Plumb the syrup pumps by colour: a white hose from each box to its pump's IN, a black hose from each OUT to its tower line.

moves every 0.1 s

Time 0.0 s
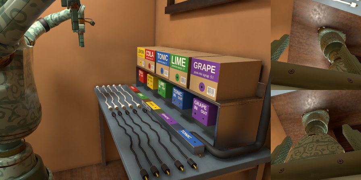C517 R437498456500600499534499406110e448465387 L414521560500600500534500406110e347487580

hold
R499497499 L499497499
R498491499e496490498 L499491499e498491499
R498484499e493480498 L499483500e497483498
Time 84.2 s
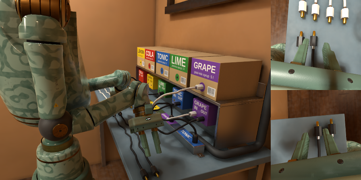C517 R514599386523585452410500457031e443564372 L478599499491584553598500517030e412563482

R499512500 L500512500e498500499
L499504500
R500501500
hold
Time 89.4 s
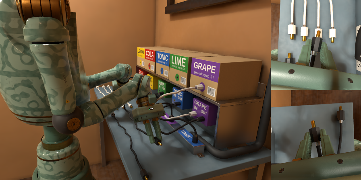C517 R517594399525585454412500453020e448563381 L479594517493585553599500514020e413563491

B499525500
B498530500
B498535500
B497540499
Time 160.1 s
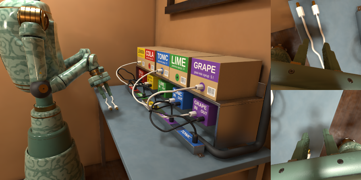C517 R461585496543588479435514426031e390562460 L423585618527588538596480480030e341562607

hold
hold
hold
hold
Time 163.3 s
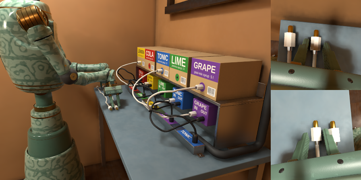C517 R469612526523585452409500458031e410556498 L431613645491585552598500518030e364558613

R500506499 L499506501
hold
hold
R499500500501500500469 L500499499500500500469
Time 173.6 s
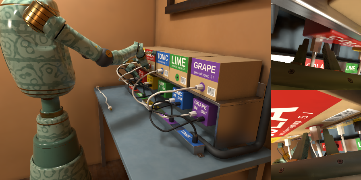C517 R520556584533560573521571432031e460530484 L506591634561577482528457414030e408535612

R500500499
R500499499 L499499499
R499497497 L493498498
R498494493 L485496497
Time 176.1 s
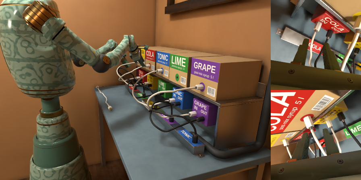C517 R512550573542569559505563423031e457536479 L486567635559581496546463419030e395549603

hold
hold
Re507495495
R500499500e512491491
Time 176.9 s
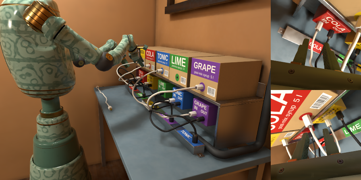C517 R510550572543570557502562422031e461534476 L484567635558581499549464421030e393550603

R470501488493512503500e489509507 L474500494502488503500e485513485
R464501486491514504500 L469501493502485504500
R463501484490515504500 L467500492503484505500
R461501484490516504500 L467500492503484505500
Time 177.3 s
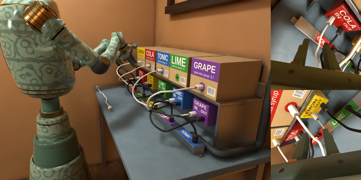C517 R496551566548578539483552416031e454539480 L471567632553584514566470432030e386556596

R461501484490516504500 L466500492503484505500
R465502480491514503500 L468501491503485505500
R470505474492512503500e468516510 L472503489502487504500
R481511466495509503500e477517493 L479506485501491503500
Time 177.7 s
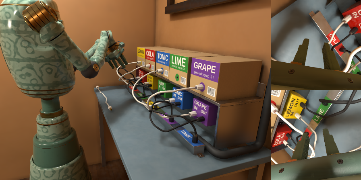C517 R482552557550584519464541416031e440546487 L458568628543586527581476447030e380560586

R491516458497506502500e483520476 L486508481501494502500
R498519452e485522466 L490509480
R500520449499502500500e482523462 L491510479500498501500
R501520449499502500500e485519458 L492510479
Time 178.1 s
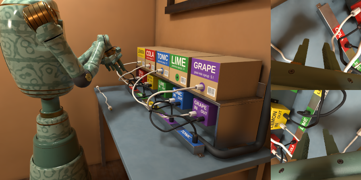C517 R480560538550585514458539418031e433555474 L453572619539587531585478452030e375563579

R501520449499502501500e491513452 L492510480500499500500
R501521449 L492510480499498500500
R501521449500502500500 L492510479
R502520449500502500500e496500440 L492510479500499500500
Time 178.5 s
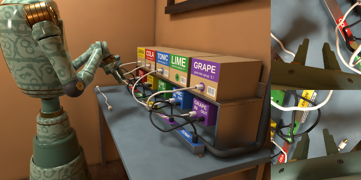C517 R480567519550586513456538418031e429559451 L450576612539587531586478454030e368563573

R502519449e497494439 L492510479500499500500
R502520449500501501500e495489439 L492510479500498500500
R501520450500502501500e492483440 L492510479
R501519451e491478443 L492510480499499500500
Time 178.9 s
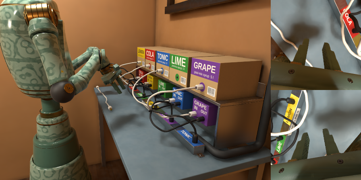C517 R481577494550586512454538420031e427555424 L446581602538587532587479456030e362564568

R502518453500501500500e491475448 L492509481499499500500
R501515462500501500500e492478459 L494508485500499500500
R501510473e495482473 L496505489500499500500
R500505486 L497503495
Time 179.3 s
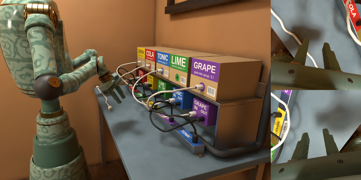C517 R482584478550586512453538421031e424545406 L443584595537587532588478457030e357563565

R500502495 L499501499
hold
L500500500
hold
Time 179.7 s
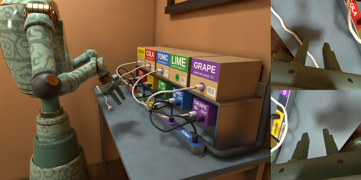C517 R482584476550586512453538421031e423544405 L443584594537587532588478458030e356563565

B498503500
B494510500
B488518500
B483526500
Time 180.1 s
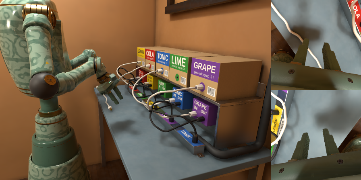C517 R479585479549586512453538421031e420544408 L440584597537587532588479457030e353563568

B479531500
B478534500
B478535500
B479533500
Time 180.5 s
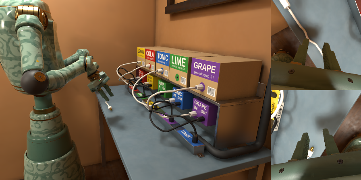C517 R465584490550586512453538421031e407544419 L426584608537587532588478458030e340563579

B481529500
B485522500
B490515500
hold
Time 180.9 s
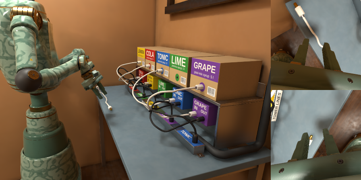C517 R455584498550586511453538420031e397544426 L416584616537587532588478458030e330563586

hold
hold
hold
hold
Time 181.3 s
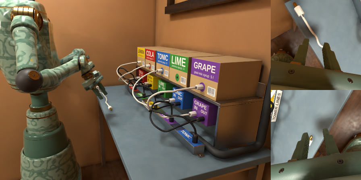C517 R455584498550586512453538421031e397544426 L417584616537587532588478457030e330563586

R499499501
hold
hold
hold
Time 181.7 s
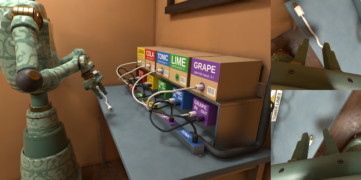C517 R455584498550586512453538421031e397544426 L417584616537587532588478458030e330563586

hold
R501501504498502501500 L500501504500497501500
R502503510497505501500 L501503508501494502500
R502505518494509502500 L502505514502491503500
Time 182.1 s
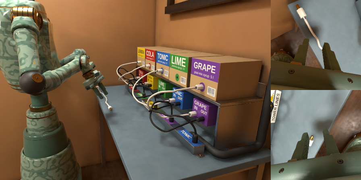C517 R456585501549587506448535422031e397548431 L417585618533587535591480463030e332563585

R503507524492512503500 L501506519503488504500
R504507528491513504500 L501507523503485504500
R503507529490513504500 L502507523503484505500e523500499
R503507530490514504500 L502507523503484505500e524500505
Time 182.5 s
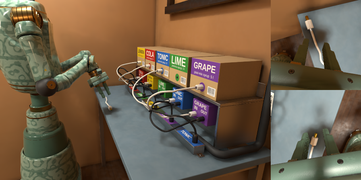C517 R458589513543589485432521430031e398559458 L418589628518588545598488483030e341564584

R503507530490514503500e493509572 L502507523503484505500e524500505
R503507528490514503500e489503571 L501508522503484505500
R502509526490514503500e492496565 L501510520503484505500
R500516520491512503500e502492546 L500517516503485504500
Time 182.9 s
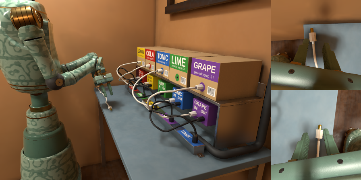C517 R459593525532587464418507444031e395561488 L418593637500586550600496507030e351563586

R500522513492511503500e512491527 L499523511503487504500
R499523505494509502500e513492513 L499523505502490503500
R499519500496506501500e509495506 L499518501501494502500
R499511499 L498510500501497501500
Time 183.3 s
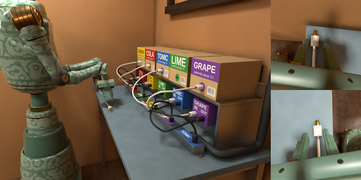C517 R459602527525584453412500453031e399557496 L418602639489585552598500520030e356562587

hold
hold
hold
R500505498500501501500 L500504501
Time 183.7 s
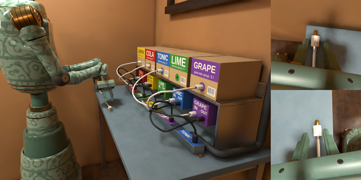C517 R459602527525585453412500453031e400557496 L418603639489585552598500520030e356562587

R501511497 L500510503
R502516496e500501498 L500515505
R502518495 L500518505
R501517495501500500500 L499517504
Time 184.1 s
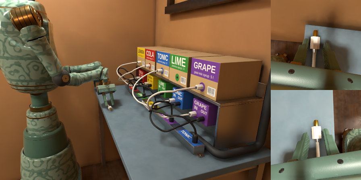C517 R460609525524585453411499454031e400557495 L418610641489585552598500520030e355562590

R501513496 L499513503
R500510497 L499509502
R500506499 L499505501
L500503500
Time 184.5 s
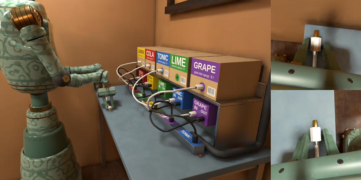C517 R460613524524585453411500454031e402557494 L418613642489585552598500520030e355562591

R500500500
hold
R500499500500500500469 L500499500500500500469
hold
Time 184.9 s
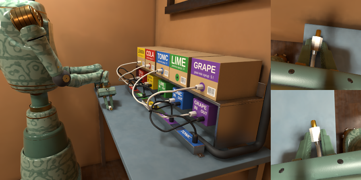C517 R460613524524585453411500454020e402557494 L418613642489585552598500520020e355562592

hold
hold
R500499500 L499498499
R500491501500499500500 L500491498499501499500
R499481503501496499500 L501482497499504499500
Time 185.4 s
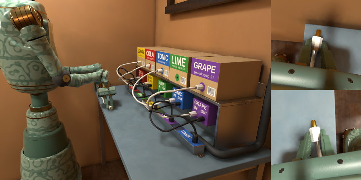C517 R460611524524585453411500454020e401558494 L418612642490585552598500519020e355563591

R498471505503492499500 L503471494499508498500e491501497
R497465504504488499500e483506494 L503464489498512496500e488502496
R496467497506487498500 L503466482496515494500e483502493
R495474489508486496500 L501474476495516493500e479502492
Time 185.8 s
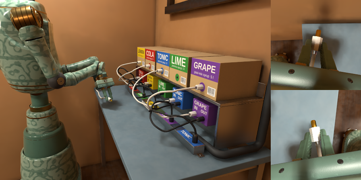C517 R459598525533587464420506440020e395560490 L419598637504587549600494502020e349563589

R494481482510486496500 L500480471494515491500e475502493
R492485477511486496500 L499484468494515490500e473501494
R491486476511487496500 L499486467494515490500e472500496
R491486476511487496500 L499486466493515490500e472499498
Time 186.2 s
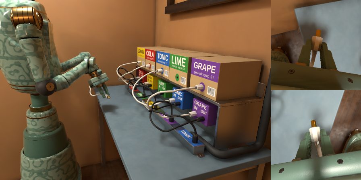C517 R456590516544589486435521427020e390563468 L419591624527588538596479481020e337564586

R492487477511487496500 L499487467493515490500
R493487479510487496500 L499487470493514491500
R494490484508491497500 L499490477495510493500
R496493490505494499500 L499494485497507496500
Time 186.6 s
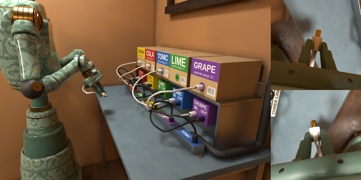C517 R452585508550586508450536421020e388557444 L419585611545586523587464466020e328563586

R498496495502497499500 L499497493498504498500
hold
R500500500500500500500 L500500500
hold
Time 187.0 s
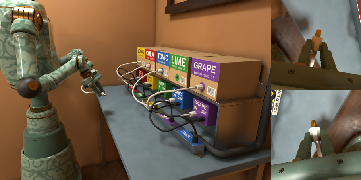C517 R452584506550586511452538421020e388555440 L418584609547586520585462463020e326562586

hold
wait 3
L500500501
hold
hold
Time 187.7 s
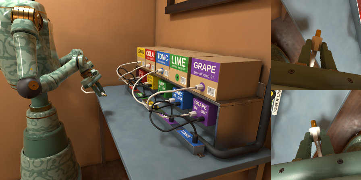C517 R452584506550586511452538421020e388555440 L419584610547586520585462463020e326562586

hold
B501497500
B505488500
B510475500
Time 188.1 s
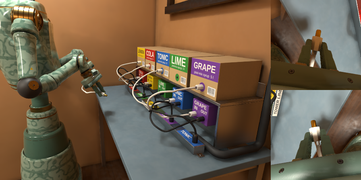C517 R454584504550586510452537420020e389555439 L420585607547586520585462463020e327562585

B515463500
B518453499
B521446499
B522444499
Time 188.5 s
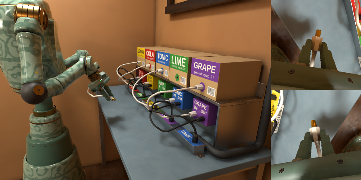C517 R468584486550586510452538421020e402555423 L435584589547586520585462463020e340562569

B522445500
B520450500
B517456499
B513466499
